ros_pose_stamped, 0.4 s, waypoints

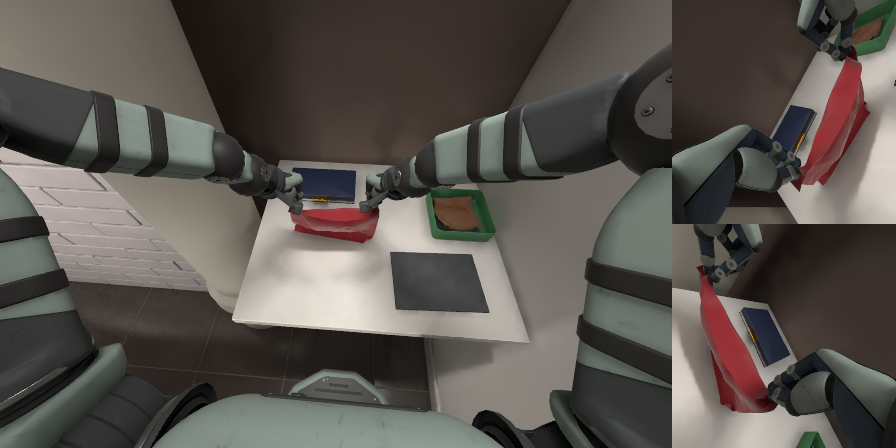R 530 -51 196, 0 1 -100, 93 36 0, 0, tips 14 35 104, 20 40 105, 5 37 104, -8 36 47. L 516 136 197, 0 0 -100, -96 29 0, 0, tips 12 -33 105, 21 -40 105, 5 -38 104, -8 -36 47. Base. Head 5 54. Camera 128 7 670, 58 5 -81, 8 -100 0
right_pose: {position: {x: 0.5304, y: -0.0511, z: 0.1963}, orientation: {x: -0.565, y: -0.825, z: -0.001, w: 0.004}}
right_gripper: {position: 0.0000}
right_thumb: {thumb_x: 0.0136, thumb_y: 0.0354, thumb_z: 0.1037}
right_index: {index_x: 0.0198, index_y: 0.0403, index_z: 0.1048}
right_middle: {middle_x: 0.0051, middle_y: 0.0370, middle_z: 0.1040}
right_ring: {ring_x: -0.0082, ring_y: 0.0360, ring_z: 0.0473}
left_pose: {position: {x: 0.5157, y: 0.1361, z: 0.1973}, orientation: {x: -0.595, y: 0.804, z: 0.000, w: 0.002}}
left_gripper: {position: 0.0000}
left_thumb: {thumb_x: 0.0124, thumb_y: -0.0332, thumb_z: 0.1046}
left_index: {index_x: 0.0210, index_y: -0.0401, index_z: 0.1049}
left_middle: {middle_x: 0.0048, middle_y: -0.0382, middle_z: 0.1041}
left_ring: {ring_x: -0.0084, ring_y: -0.0359, ring_z: 0.0468}
base: {forward: 0.0000, left: 0.0000, turn_left: 0.000}
head: {pan: 0.080, tilt: 0.949}

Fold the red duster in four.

right_pose: {position: {x: 0.5256, y: -0.0504, z: 0.1962}, orientation: {x: -0.565, y: -0.825, z: -0.001, w: 0.004}}
right_thumb: {thumb_x: 0.0168, thumb_y: 0.0643, thumb_z: 0.0869}
right_index: {index_x: 0.0148, index_y: 0.0255, index_z: 0.0970}
right_middle: {middle_x: 0.0026, middle_y: 0.0243, middle_z: 0.0951}
right_ring: {ring_x: -0.0082, ring_y: 0.0352, ring_z: 0.0480}
left_pose: {position: {x: 0.5108, y: 0.1362, z: 0.1966}, orientation: {x: -0.594, y: 0.804, z: 0.000, w: 0.002}}
left_gripper: {position: 0.0001}
left_thumb: {thumb_x: 0.0168, thumb_y: -0.0658, thumb_z: 0.0863}
left_index: {index_x: 0.0135, index_y: -0.0237, index_z: 0.0965}
left_middle: {middle_x: 0.0033, middle_y: -0.0261, middle_z: 0.0957}
left_ring: {ring_x: -0.0084, ring_y: -0.0358, ring_z: 0.0469}
base: {forward: 0.0000, left: 0.0002, turn_left: 0.000}
